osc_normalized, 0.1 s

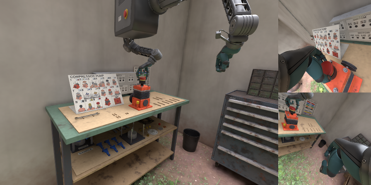R 295 -379 382, 0 1 -100, 65 76 0, 7, tips 17 31 106, 18 62 107, 7 44 74, -10 40 66. L 182 213 274, 0 0 -100, 97 -24 0, 49, tips 14 -13 124, 24 -77 125, 6 -77 125, -10 -44 56. Base. Camera -367 -807 425, 45 86 -24, 89 -44 6

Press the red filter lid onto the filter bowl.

[0.000, 0.000, 0.000, 0.000, 0.000, 0.000, 0.87, 0.000, 0.000, 0.000, 0.000, 0.000, 0.000, 0.000, 0.000, 0.000, 0.000, 0.000, 0.000, 0.000, 0.001, -0.018, 0.000, 0.000, 0.000, 0.29, 0.000, 0.000, 0.000, 0.000, 0.000, 0.000, 0.000, 0.000, 0.000, 0.000, 0.000, 0.000, 0.000, 0.000, 0.000]
